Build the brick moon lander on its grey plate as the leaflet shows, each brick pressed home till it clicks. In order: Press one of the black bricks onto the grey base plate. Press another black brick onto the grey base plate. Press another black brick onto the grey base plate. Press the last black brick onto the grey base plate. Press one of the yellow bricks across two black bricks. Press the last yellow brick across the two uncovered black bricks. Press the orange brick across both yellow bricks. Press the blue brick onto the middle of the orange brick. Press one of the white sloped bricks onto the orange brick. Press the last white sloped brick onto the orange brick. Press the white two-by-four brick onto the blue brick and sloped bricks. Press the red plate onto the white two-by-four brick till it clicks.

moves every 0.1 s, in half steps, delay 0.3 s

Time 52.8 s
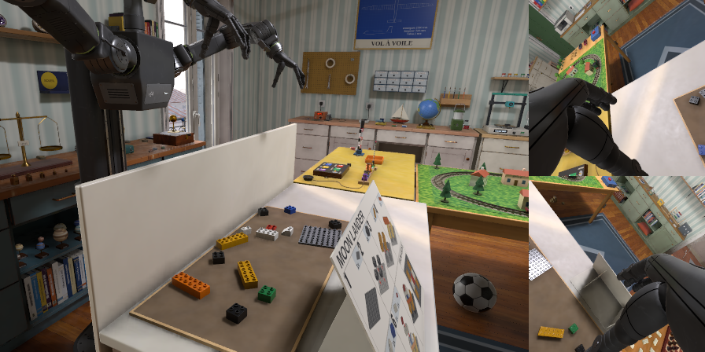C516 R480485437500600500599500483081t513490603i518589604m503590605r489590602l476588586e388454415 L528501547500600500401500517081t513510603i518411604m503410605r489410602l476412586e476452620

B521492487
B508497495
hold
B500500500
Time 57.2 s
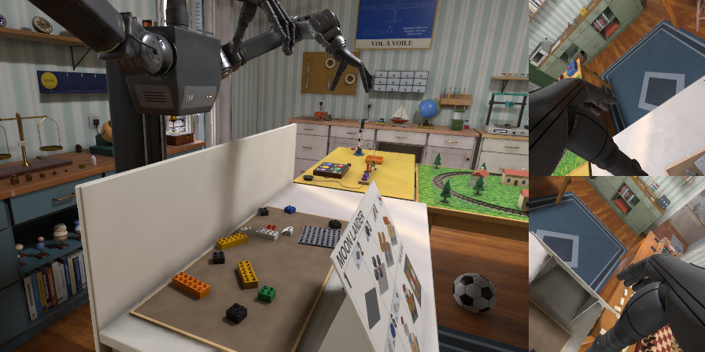C516 R497486399500600500594500467081t513490603i518589604m503590605r489590602l476588586e402454394 L564502499500600500406500533081t513510603i518411604m503410605r489410602l476412586e523452581

hold
hold
hold
hold
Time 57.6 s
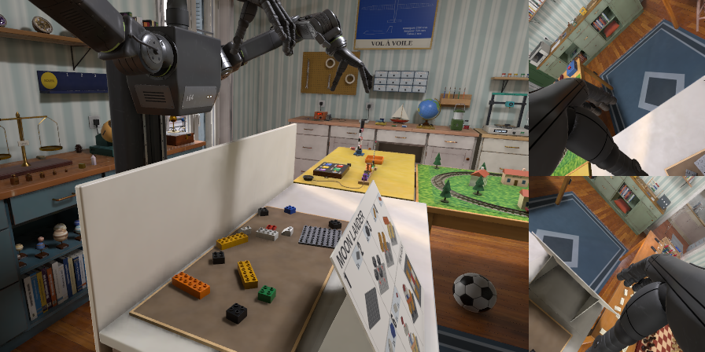C516 R498486398500600500594500467081t513490603i518589604m503590605r489590602l476588586e402454394 L564502499500600500406500533081t513510603i518411604m503410605r489410602l476412586e523452581

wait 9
Ri501500500r500493501l500499501
Rm501500500r500468497l501483506
Ri502500500m502500500r501447475l505456499
Rr502456458l506448476
Rr501478462l504466460
Rr501496480l501490469
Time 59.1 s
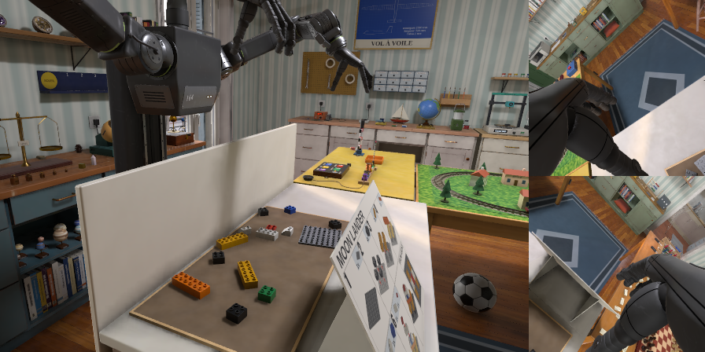C516 R498486398500600500594500467081t513490603i519589604m504590605r490555597l478567592e402454394 L564502499500600500406500533081t513510603i518411604m503410605r489410602l476412586e523452581

Rl500501485
Rl500500496
R496502502500498500500r500500496l500500497
R493518500500492504500
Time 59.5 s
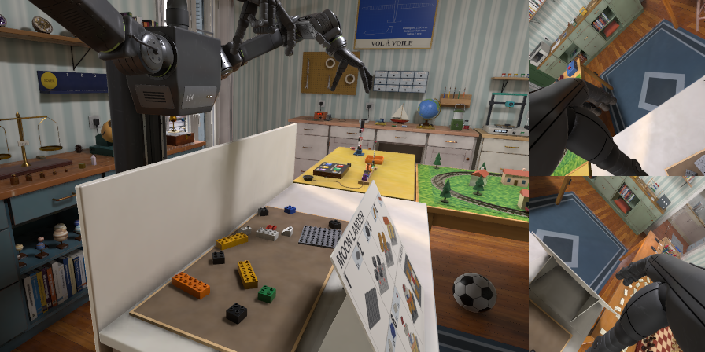C516 R498486398500600500594500467081t513489603i520589604m505590605r491533559l482533553e402454394 L564502499500600500406500533081t513510603i518411604m503410605r489410602l476412586e523452581

R487550499497480512500r500500498
R478590498497462519500
R469628504498444525500e502574475
R463658517499426528500e503594473
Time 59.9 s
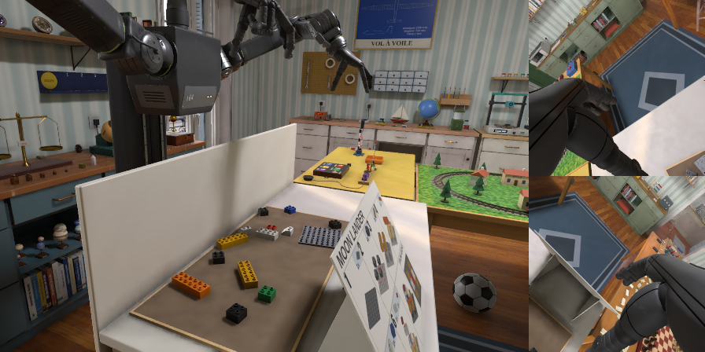C516 R497489398497600500596503472081t513489603i520589604m505590605r492533556l482533550e402457393 L564502499500600500406500533081t513510603i518411604m503410605r489410602l476412586e523452581

R456678539503408525500e505606477
R452686567506394520500
R452682593511386512500
R452668616516384501500e513632501
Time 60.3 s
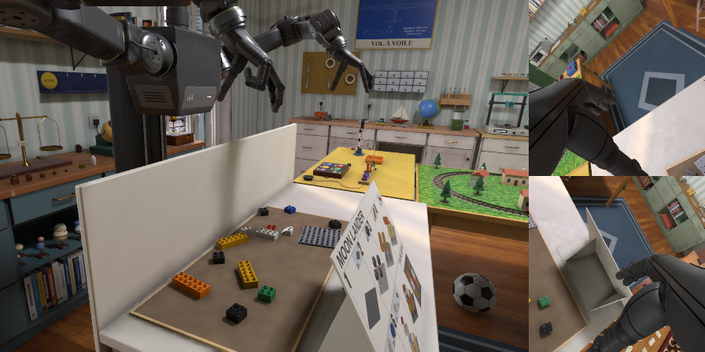C516 R490517400482598494597519514081t513489603i520589604m505590605r492533556l482533550e402473388 L564502499500600500406500533081t513510603i518411604m503410605r489410602l476412586e523452581

R454646627520388491500e512618510
R460616629522398483500e514604516
R468586620523414479500
R475558598519436481500
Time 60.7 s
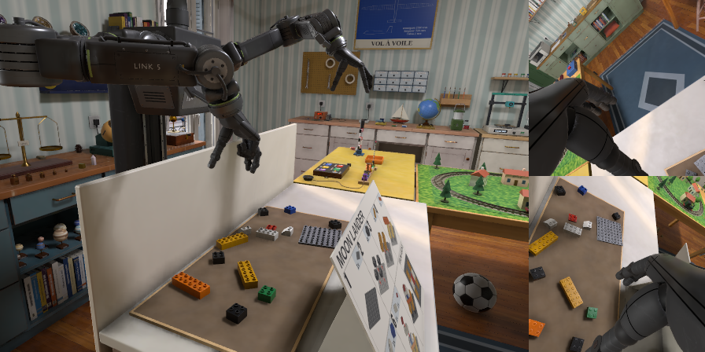C516 R481551422487599491557515581081t513489603i520589604m505590605r492533556l482533550e404497387 L564502499500600500406500533081t513510603i518411604m503410605r489410602l476412586e523452581

R484534566514458485500
R492516535
R496504514504492498500
hold
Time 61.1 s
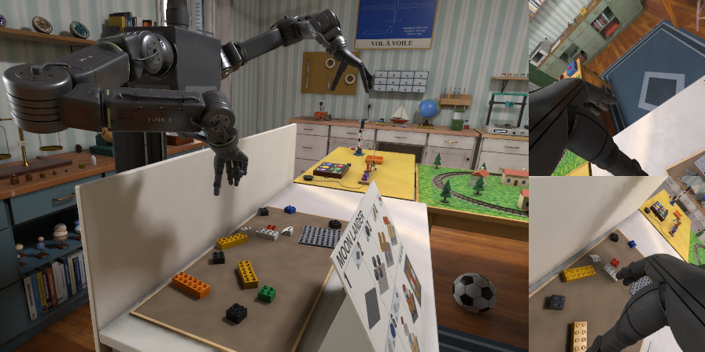C516 R478561438499600499523501597081t513489603i520589604m505590605r492533556l482533550e406511391 L564502499500600500406500533081t513510603i518411604m503410605r489410602l476412586e523452581

hold
hold
hold
hold
R497498501
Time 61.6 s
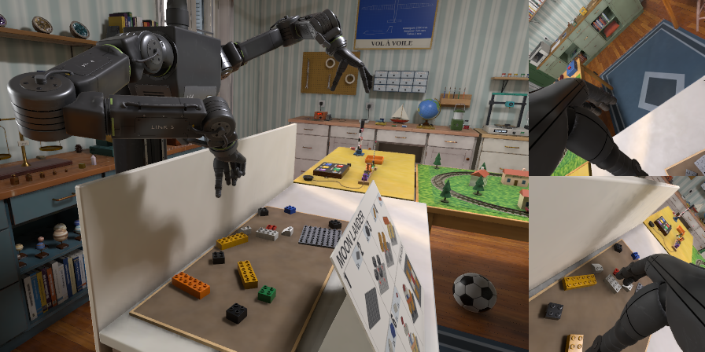C516 R478562439500600500521500598081t513489603i520589604m505590605r492533556l482533550e406512391 L564502499500600500406500533081t513510603i518411604m503410605r489410602l476412586e523452581

hold
R496498502
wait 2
R499498502
R499492502t500504501i500493501m500496500
R499476502t500510501i500487501m500490500
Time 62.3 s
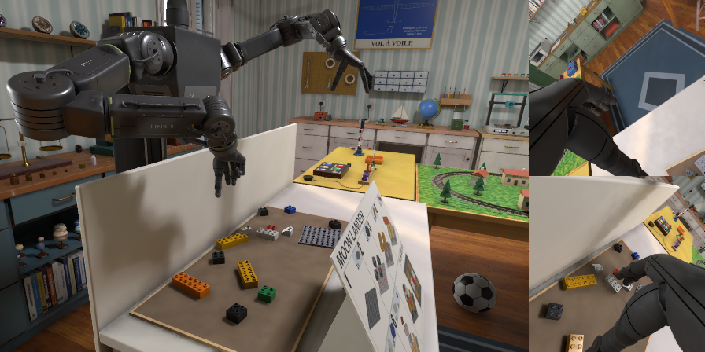C516 R478562439500600500521500598081t513489603i520589604m505590605r492533556l482533550e406512391 L564502499500600500406500533081t513510603i518411604m503410605r489410602l476412586e523452581

R498452503t500511501i500487500m500488500
R498422503t500511500i500496500m500489500e507460485
R498396503500498500500t500505500i500497500m500495500e510442480
R498380503i500497500m500499500e515436481
R501378503500496500500t500508500i500493500m500496500r500501499l501500499e517452485
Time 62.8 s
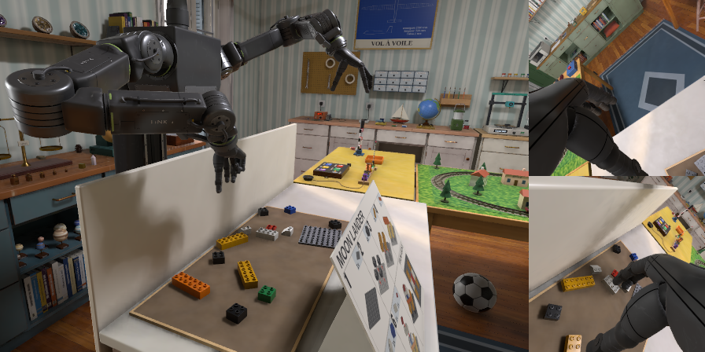C516 R478556439500600500521500598065t513500605i520575605m505579605r492533556l482533550e406508390 L564502499500600500406500533081t513510603i518411604m503410605r489410602l476412586e523452581

R513390501500492500500t500502500i500499500m500499500l501500500e537488490
R527406498500488500500i500502500m500499500e558500492
R546434499502482501500l500500501e577486490
R562462497502476501500i500501500r500500501e589464491
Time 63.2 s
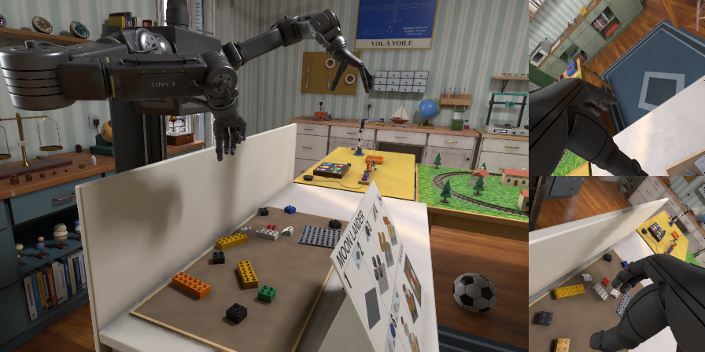C516 R478533439500600500519500598052t513507605i520571605m505573605r492534555l482533549e410499387 L564502499500600500406500533081t513510603i518411604m503410605r489410602l476412586e523452581

R558484499500472500500e578458493
R527492510498472499500e554458497
R483502527498470499500e523468498
R443520542499470497500e489478498
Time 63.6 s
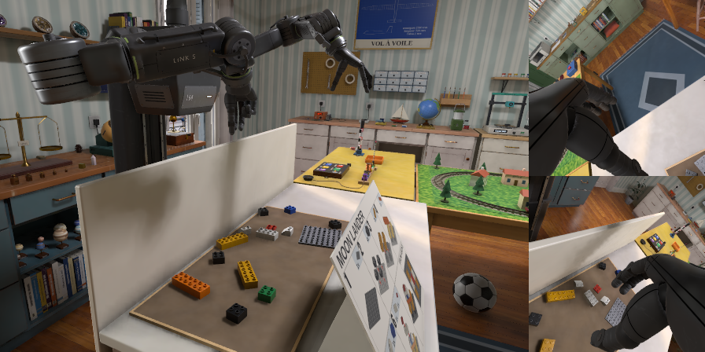C516 R487525438499600501508499600056t513506605i520574605m505574605r492534556l482533550e424495385 L564502499500600500406500533081t513510603i518411604m503410605r489410602l476412586e523452581

R423546546501472498500e472494499
R433578538500480500500e474510500
R455606526500486500500e483526501
R476622515e495534504
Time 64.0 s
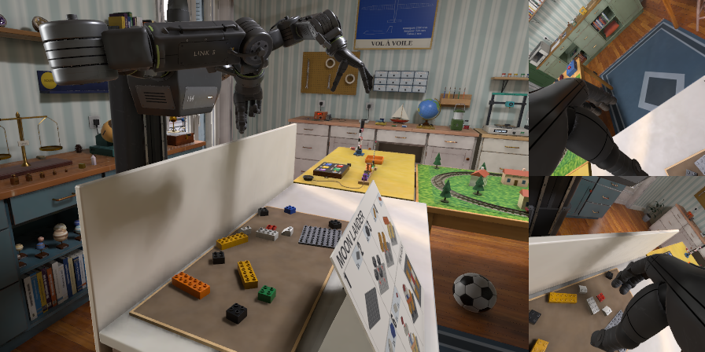C516 R484526443500600500489500599056t513506605i520573605m505574605r492534556l482533550e424490385 L564502499500600500406500533081t513510603i518411604m503410605r489410602l476412586e523452581

R487626509e502534504
R490628505e507542507
R490626505
R488626507500500500500
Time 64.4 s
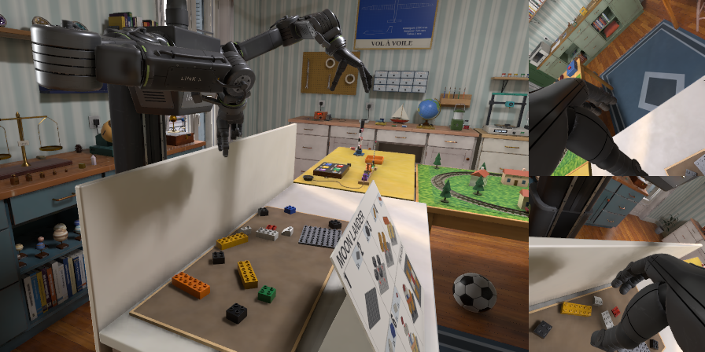C516 R476546447500600500481500598056t513506605i520573605m505574605r492534556l482533550e422495385 L564502499500600500406500533081t513510603i518411604m503410605r489410602l476412586e523452581

R490626505
R491628506
R491626506498498499500
R491622506
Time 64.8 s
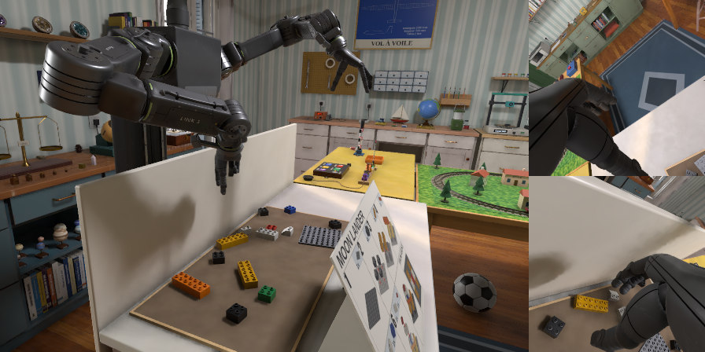C516 R474573448499600500481499598056t513506605i520573605m505574605r492534556l482533550e424504387 L563502499500600500406500533081t513510603i518411604m503410605r489410602l476412586e523452581

R492606505
R493582503
R493554503
R496526502
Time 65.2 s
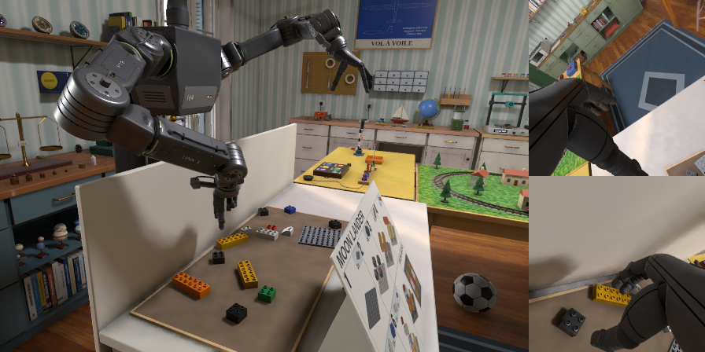C516 R473595449499600500480500598056t513506605i520573605m505574605r492534556l482533550e428515391 L564502499500600500406500533081t513510603i518411604m503410605r489410602l476412586e523452581

hold
R499500502
hold
hold
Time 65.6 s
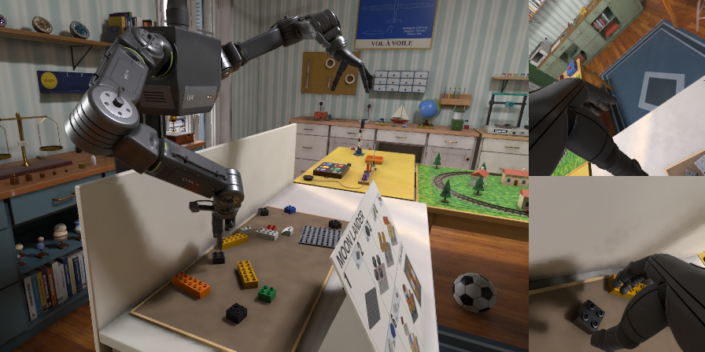C516 R473602449500600500480500598056t513506605i520573605m505574605r492534556l482533550e429518392 L564502499500600500406500533081t513510603i518411604m503410605r489410602l476412586e523452581

R499510502t500504500i500496500m500496500
R499520502t500505500i500495500m500495500
R498532503t500505500i500495500m500495500
R495536504t500504500i500495500m500495500e513514509
R496534502t500504500i500495500m500495500
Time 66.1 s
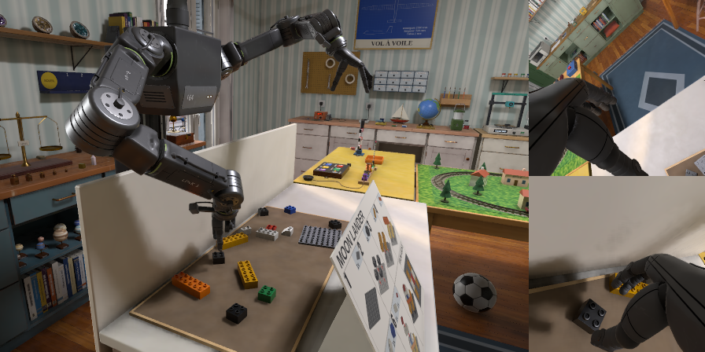C516 R473605449500600500480500598048t513509605i520569605m505570605r492534556l482533550e430519393 L564502499500600500406500533081t513510603i518411604m503410605r489410602l476412586e523452581

R499530502t500504500i500495500m500495500
R499526502t500504500i500495500m500495500
R497522501t500504500i500495500m500495500
R499514502t500504500i500495500m500495500
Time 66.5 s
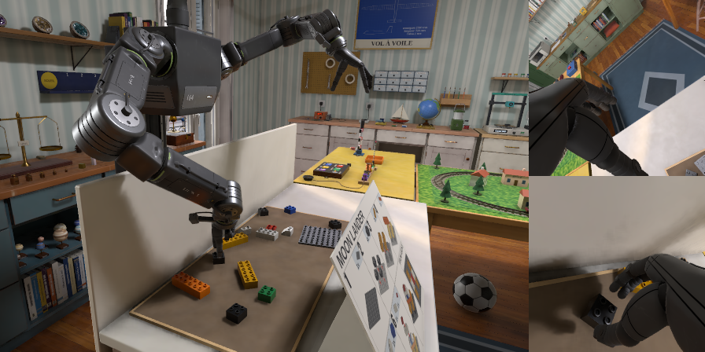C516 R472610449500600500480500598039t513513605i520564605m505565605r492534556l482533550e432522394 L564502499500600500406500533081t513510603i518411604m503410605r489410602l476412586e523452581

Rt500504500i500495500m500495500
Rt500504500i500495500m500495500
R497500501t500505499i500498499m500498499r500500499
Rt501516496i499493498m500494497r500500498l500500498
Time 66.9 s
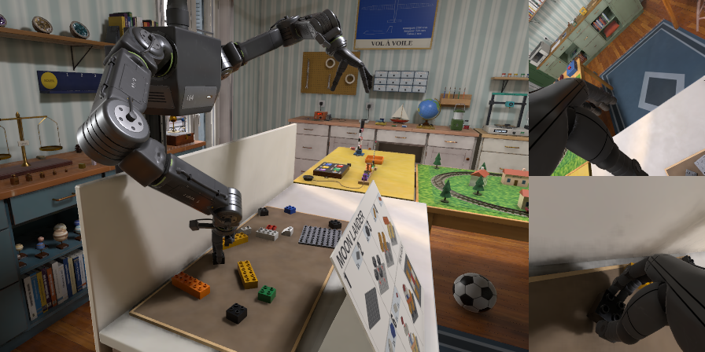C516 R472614449500600500480500598029t513517605i520558606m505558606r492534556l482533550e432524396 L564502499500600500406500533081t513510603i518411604m503410605r489410602l476412586e523452581

R497502501t502526492i498488496m500489495r500500497
Rt502528491i498486496m500487495l501500498
Rt503528491i498485496m499486495r500500498l501500498
Rr500500498
Rt503528490i499486496r500500498l500500498
Rm500487495r500500498l500500498
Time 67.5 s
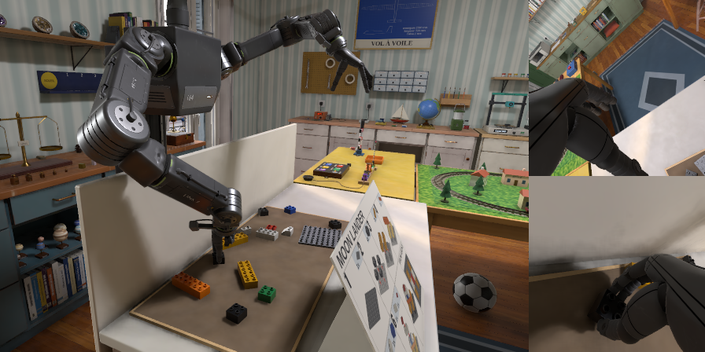C516 R472614449500600500480500598026t513519604i519557605m505557605r492534552l483533547e432524396 L564502499500600500406500533081t513510603i518411604m503410605r489410602l476412586e523452581

hold
Rr500500498l500500498 Lr500501500
Li501500500m501500500r500517501l501507503
Li502500500r501544489l503531505
Rr500501498l500501499 Lm502500500r502553464l506551488
Lr502535457l505545464
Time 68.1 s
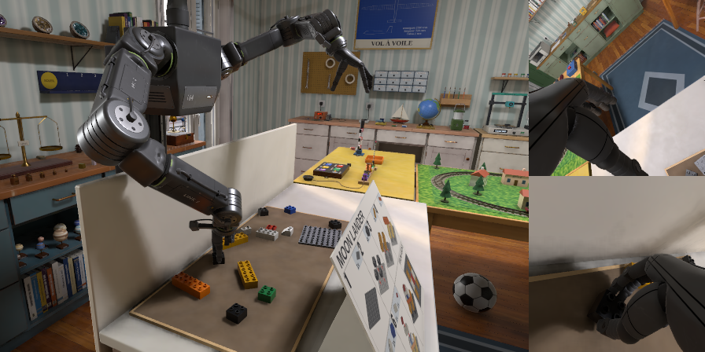C516 R472614449500600500480500598026t513519604i520557605m506557605r492534549l482533544e432524396 L564502499500600500406500533081t513510603i518411604m504410605r490421603l477417588e523452581

Ll504521461
Ll500503477
Ll500500495
R500498500r499501499l500501499 L498500503500502500500t500498501i500505501m500503500r500500496l500500498
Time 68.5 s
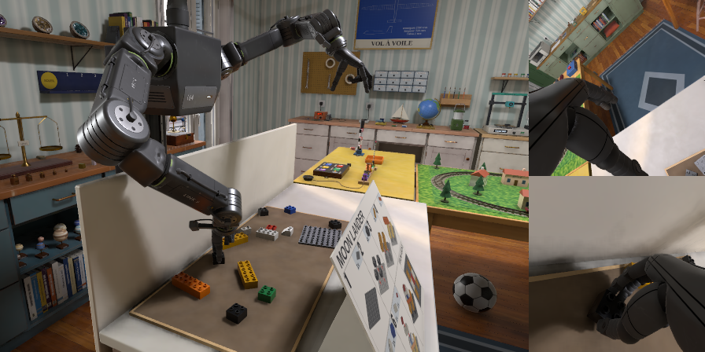C516 R472614449500600500480500598026t513519604i520557605m506557605r492535548l482534543e432524396 L564502499500600500406500533081t513511603i520411604m505410605r492467560l482468554e523452581

R504486498 L499502509500512500500t500492501i500511501m500508500
R514470497 L500506514500526500500t500489501i500514501m500512500
R532446499500502500500 L499512521500538500500t500488500i500506500m500512500
R551434506500506500500 L501516524498542499500t500495500i500504500m500505500
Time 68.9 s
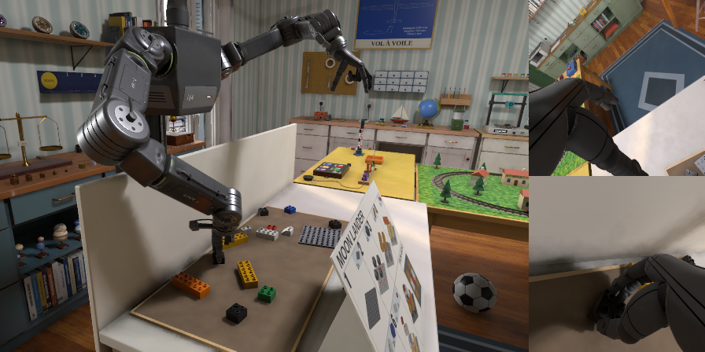C516 R473613449500600500480500598026t513519604i520557605m506557605r491535547l482535543e432523395 L564502499500600500406500535079t513508604i520417605m505414605r492467556l482468551e523452582

R575448527500512500500 L500520526498544499500t500498500i500499500
R593472548500518500500 L501524524500546500500t500493500i500505500m500504500r500500499l500500499
R606490561500522500500 L501530524500546500500t500497500i500501500m500502500r500499500
R607496563500524500500e581526544 L503536525500546500500t500494500i500502500m500503500e497534531
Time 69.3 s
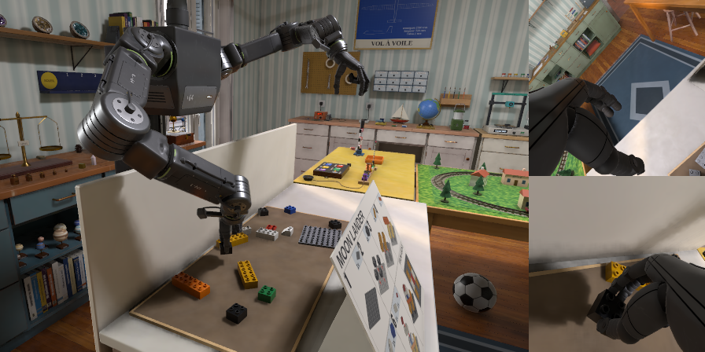C516 R481603450500600500483500599026t513519604i520557605m506557605r491535547l482535542e435521394 L564505503500600500418500558061t513498604i520425606m505424605r492467556l482467550e523458589

R607498566501524498500e582522550 L501548524500546500500t500501500i500499500m500501500l501500500e497536527
R607498566501524498500 L499560523500544500500m499500500e500540522
R607498566499524497500 L499582521500540500500m500499500e505548515
R606498565498524499500 L500602519500534500500e508556510
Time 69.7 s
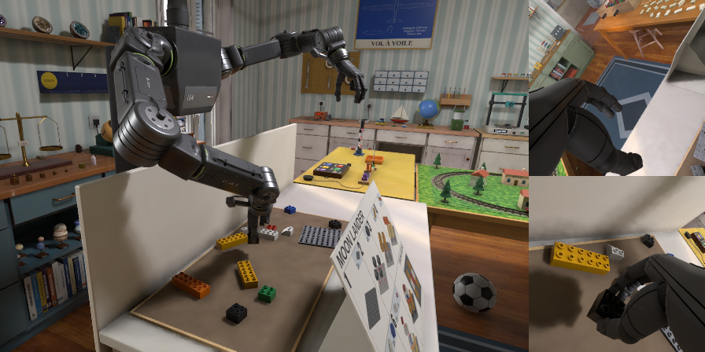C516 R501602461499600500497500600026t513519604i520557605m506557605r491535547l482535542e449525402 L565511507500600500438500579053t513493604i520427606m505427605r492466556l482467550e522464595

R607498563499524497500 L499618513500524500500e511556502
R607500563501524498500 L498626506e512556496
R602510560501524498500 L496630502e515552484
R589520554499520497500 L496630500498502499500e515552481
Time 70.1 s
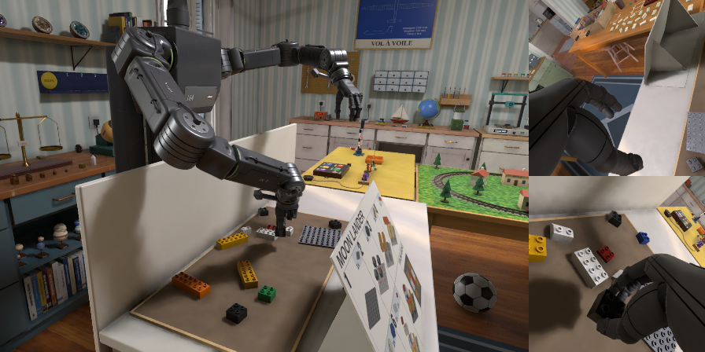C516 R523602474499600500514500599026t513519604i520557605m506557605r491535547l482535542e463528414 L565532511500600500458500591056t513494604i520426606m505426605r492466556l482467550e523473598

R563530538499516497500 L496630500e515552476
R540532523 L497626501
R517524511 L496626500500502500500
R505510503498502499500 L496628500
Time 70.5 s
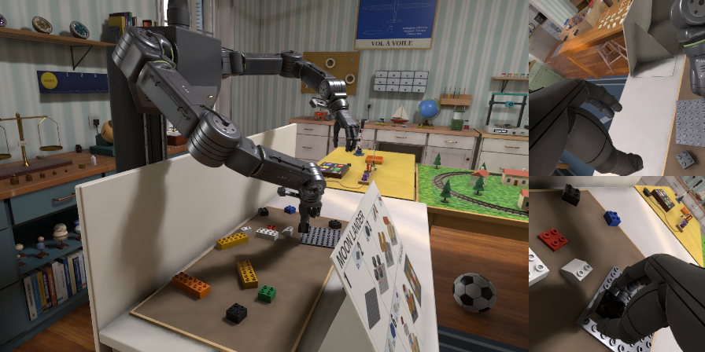C516 R537605483499600500524500597026t513519604i520557605m506557605r491535547l482535542e474531429 L565553511500600500459500591056t513494604i520426606m505426605r492466556l482467550e526483595

R498502499 L496628500e511568457
L496628500e507566455
L496624500
L498616499499500497500
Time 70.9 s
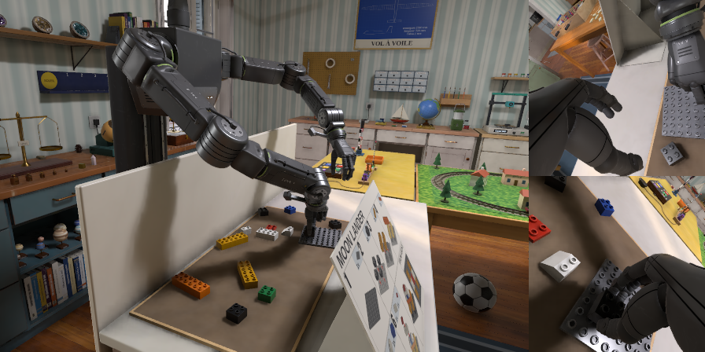C516 R540609484499600500527500596026t513519604i520557605m506557605r491535547l482535542e476532433 L565577511499600500460500592056t513494604i520426606m505426605r492466556l482467550e528494589

L498592499
Rt504528490r500501500 L498564499
L497534501
hold
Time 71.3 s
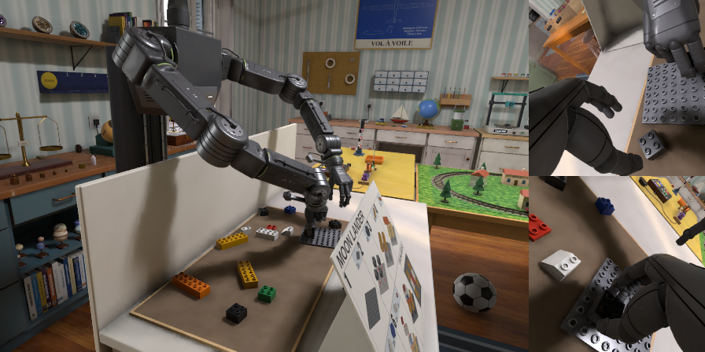C516 R540609484499600500527501596026t513519604i520557605m506557605r491536547l482535542e476532433 L565600511500600500461500592056t513494604i520426606m505426605r492466556l482467550e527507582

hold
L498496499500500500500
hold
hold
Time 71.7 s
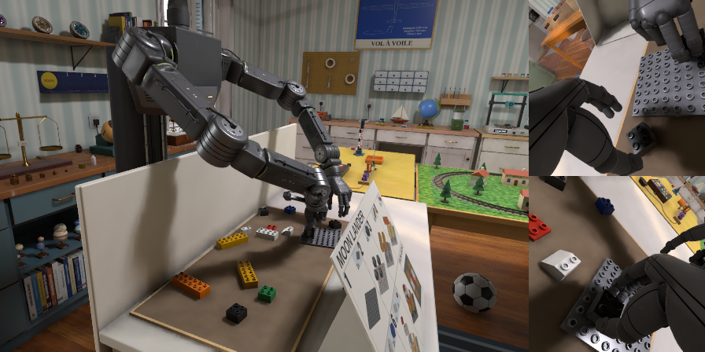C516 R540609484499600500527501596026t515519604i520557605m506557605r491536547l482535542e476532433 L565603511500600500461500592056t513494604i520426606m505426605r492466556l482467550e527510581

hold
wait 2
L494496498
L492496497
hold
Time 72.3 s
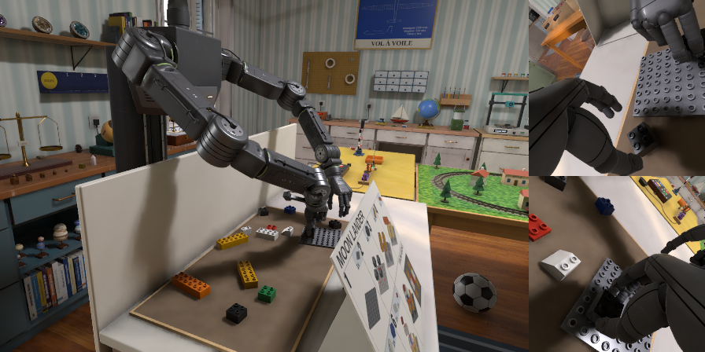C516 R540609484499600500527501596026t515519604i520557605m506557605r491536547l482535542e476532433 L565603511500600500461500592056t513494604i520426606m505426605r492466556l482467550e527510581

hold
hold
R501500498501496498500t501528490m499488496 L497504498t500498500i500501500m500502500
R504502498501494498500 L497510498t500495500i500504500m500505500
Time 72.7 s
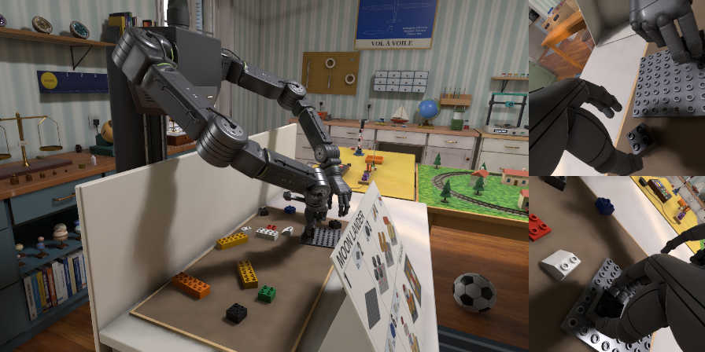C516 R540609484499600500527501596026t515519604i520557605m506557605r491536547l482535542e476532433 L565602511500600500461500592056t513494604i520426606m505426605r492466556l482467550e527510581

R501504498 L497514498t500495500m500505500
R500504500 L497516498t500495500i500504500m500505500
R498506499 L497518498t500496500i500504500m500505500
R497506501 L499518497i500504500
R496504500 L498518496t500497500i500501500
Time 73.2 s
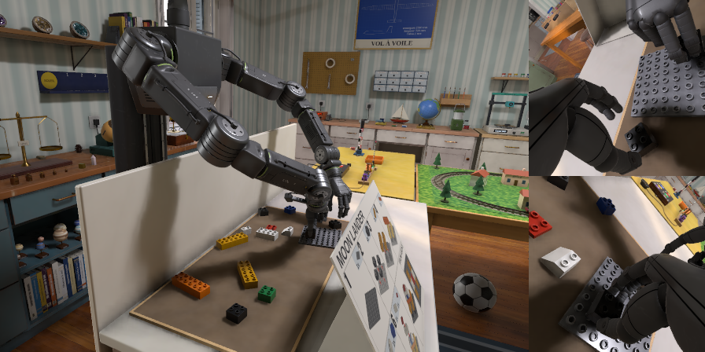C516 R540609484500600500524500597026t513519604i520557605m505558605r491536547l482535542e476533435 L565604511500600500461500592047t513490604i520430606m505431605r492466556l482467550e526512580

R493502500 L497518498t500489499i500505500m500505499r500500498l500500499
R496500500 L497520498t500498500i500502500m500501500r500501500l500500501
R499500502 L498520499t500502500m500499500l500500501
R503500499 L498520499r500500501
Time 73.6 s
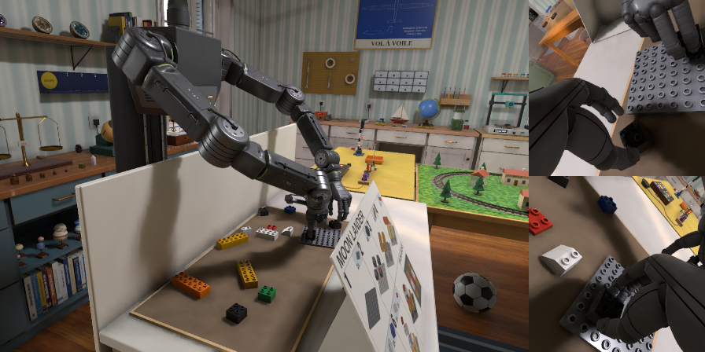C516 R541611484500600500524500597026t513519604i520557605m505558605r491536547l482535542e476533436 L565608510500600500461500592039t513486604i520433606m505435605r492466556l482467550e525516578

R501502498 L498518499
R498502496 L498512499
R495502497 L498504499
R495506497
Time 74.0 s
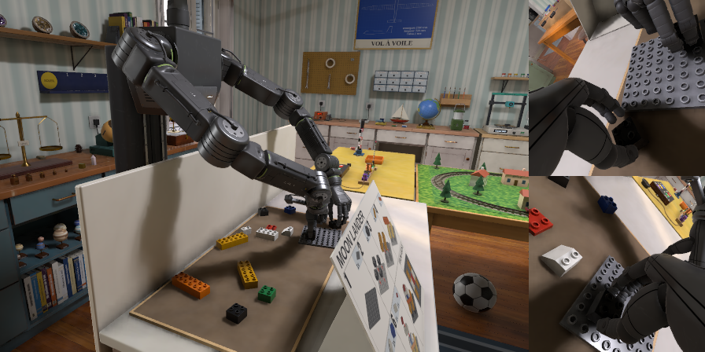C516 R541611484500600500524500597026t513519604i520557605m505558605r491536547l482535542e476533437 L565612510500600500461500592038t513485604i520435606m505435605r492466556l482467550e523520577

R496512500
R496516500
R496518500
R496522500499500502500
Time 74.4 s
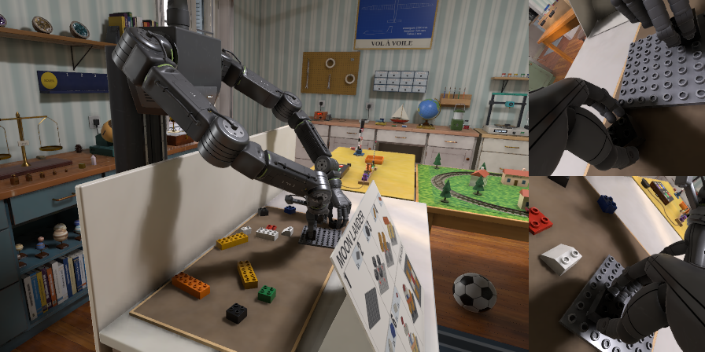C516 R541611484500600500524500597026t513519604i520557605m505558605r491536547l482535542e476533437 L565613510500600500461500592038t513486604i520435606m505435605r492466556l482467550e523521576

R496524500m499487495
R495524497
R495524497
hold
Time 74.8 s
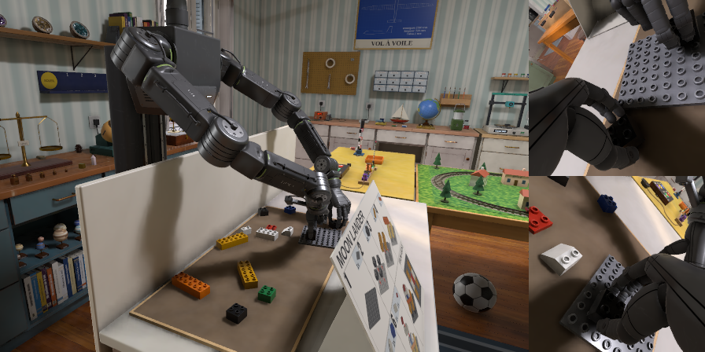C516 R541611484500600500524500597026t513518604i520556605m505557604r491536547l482535542e477534438 L565613510500600500461500592038t513486604i520435606m505435605r492466556l482467550e523521576

hold
hold
hold
hold
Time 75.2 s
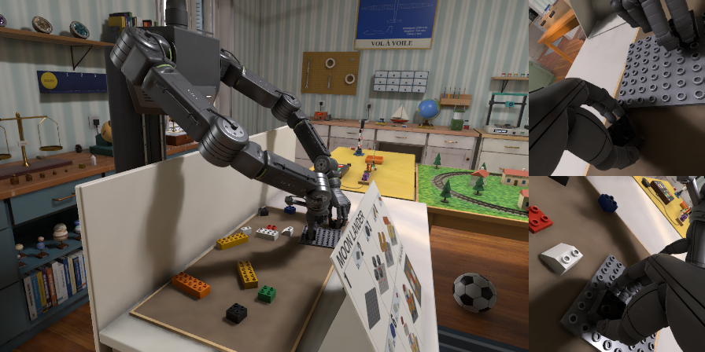C516 R541612484500600500524500597026t513518604i520556605m505556603r491536547l482535542e477534439 L565613510500600500461500592038t513486604i520435606m505435605r492466556l482467550e523522576

L504502498
L506502499
hold
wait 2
Lt500496500i500504500m500504500
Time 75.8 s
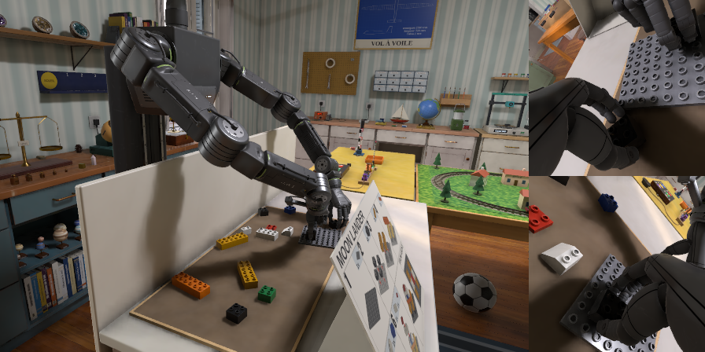C516 R541612484500600500524500597026t513518604i520556605m505556603r491536547l482535542e477534439 L566613510500600500461500592038t513486604i520435606m505435605r492466556l482467550e522522576

Lt500495500i500506500m500505500
Lt500495500i500506500m500505500
Lt500496500i500506500m500505500
Lt500501500i500501500m500505500
Lt500494499i500504499m500502499r500500499l500500499
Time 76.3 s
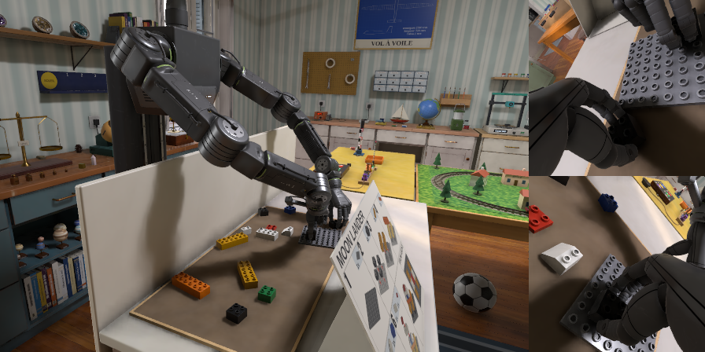C516 R541612484500600500524500597026t513518604i520556605m505556603r491536547l482535542e477534439 L566613510500600500461500592029t513482605i520441606m505440605r492466556l482467550e522522576

Lt501482495i499509497m500506497r500500498l500500498
Lt502471491i499513496m499510496r500500497
Lt503471490i498514496m499512496l501500498
L500502500m499513495r500500498l501500498
Li498515495r500500498
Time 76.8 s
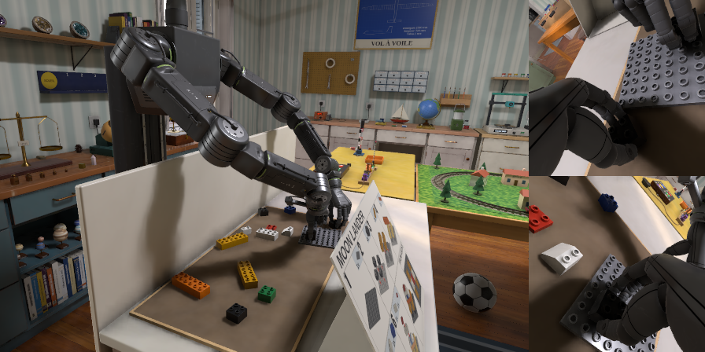C516 R541612484500600500524500597026t513518604i520556605m505556603r491536547l482535542e477534439 L566613510500600500461500592026t512481604i520442605m505441605r492466554l482467549e522522576

Lr500500498l500500498
Lr500500498l500500498
hold
Lr500500498l500499498
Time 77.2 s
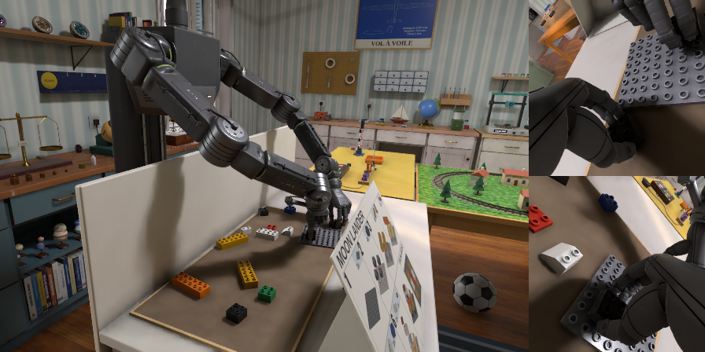C516 R541612484500600500524500597026t513518604i520556605m505556603r491536547l482535542e477534439 L566614510500600500461500592026t512480604i519442605m504442605r492466551l482467546e522522576

hold
R495518497
R497514498 Lr499499498l500499499
R497508501500500500500
R497504501
R497500501
hold
